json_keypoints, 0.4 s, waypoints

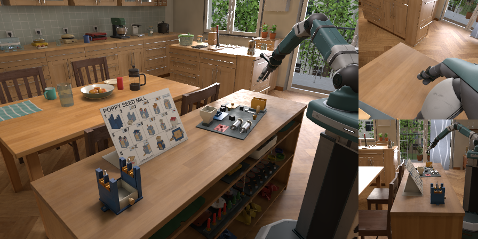R -133 -707 1019, 37 -30 -88, -81 -57 -15, 96, tips 15 -12 123, 24 106 124, 6 106 125. Base. Camera 1013 596 1474, -36 -84 -42, -92 39 1
{"arm": {"points": [-177.8, -671.2, 1124.3, -86.0, -673.9, 1027.7, -179.8, -739.7, 1010.0], "thumb": [15.0, -12.0, 122.8], "index": [23.6, 105.6, 124.4], "middle": [6.3, 106.4, 125.4]}, "base": [0.0, 0.0, 0.000]}

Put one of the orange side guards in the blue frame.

{"arm": {"points": [-177.1, -671.1, 1113.1, -88.2, -676.0, 1015.6, -177.2, -738.3, 999.5], "thumb": [15.0, 0.0, 124.8], "index": [23.6, 98.6, 125.3], "middle": [6.3, 99.4, 125.4]}, "base": [0.0, 0.0, 0.001]}
